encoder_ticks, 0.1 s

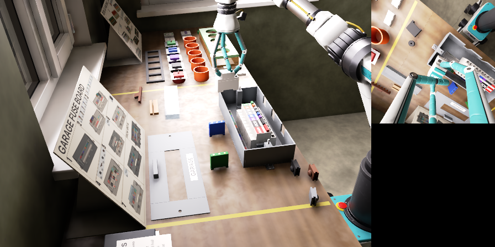R joints 155 57 -115 102 -65 100 126, 526 -259 154, 1 -1 -100, -9 100 -1, 54, tips 0 39 172, 27 13 201, -27 14 201. Torso joints 132. Base. Camera 758 809 666, -6 -83 -56, -99 11 -6
3808,2697,739,3208,1311,3186,3484,54,0,39,172,27,13,201,-27,14,201,132,0,0,2048

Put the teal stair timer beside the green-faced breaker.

3804,2684,752,3306,1346,3147,3636,39,0,39,172,19,11,199,-19,12,200,132,0,0,2048
